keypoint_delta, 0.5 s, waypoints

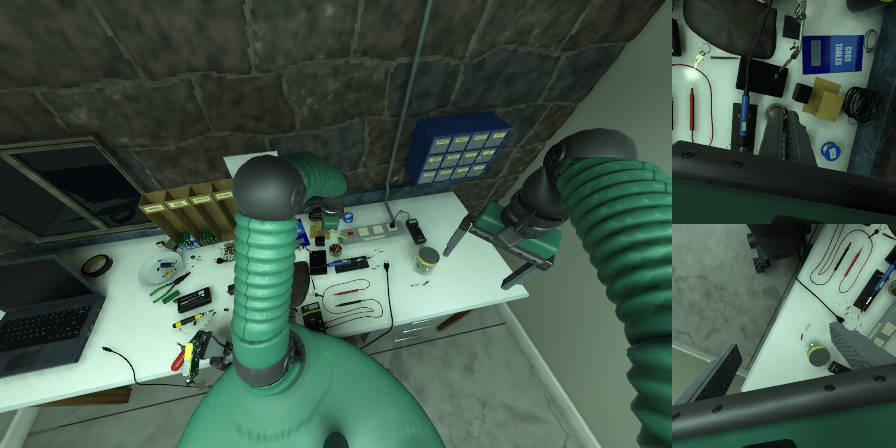R 295 424 220, 0 100 0, -78 0 62, 110. L -41 660 490, -17 97 16, -9 -18 98, 5. Base. Head 39 52. Camera 1691, 0 79 61, 100 0 0

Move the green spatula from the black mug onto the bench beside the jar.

R500500500 L613538374598489525603493517 B500500500
